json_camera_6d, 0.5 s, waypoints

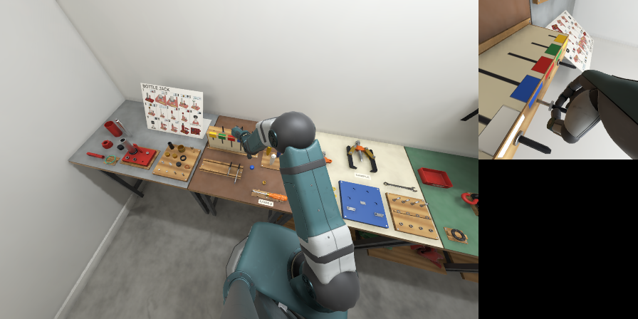R 20 -170 918, 33 -41 85, -91 -37 18, 0, tips 18 35 106, 19 55 108, 7 44 69. Base. Head 25 58. Camera 859, 0 -54 -84
{"arm": {"position": [0.020, -0.170, 0.918], "rotation": [-0.237, 0.837, 0.493, -0.913, -0.366, 0.182], "gripper": 0.000, "thumb": [0.018, 0.035, 0.106], "index": [0.019, 0.055, 0.108], "middle": [0.007, 0.044, 0.069]}, "base": [0.000, 0.000, 0.000], "head": [0.428, 1.005]}

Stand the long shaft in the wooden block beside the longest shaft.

{"arm": {"position": [0.020, -0.157, 0.938], "rotation": [-0.237, 0.837, 0.493, -0.913, -0.366, 0.182], "gripper": 0.002, "thumb": [0.018, 0.032, 0.107], "index": [0.019, 0.057, 0.108], "middle": [0.006, 0.044, 0.069]}, "base": [0.000, 0.000, 0.000], "head": [0.425, 1.003]}
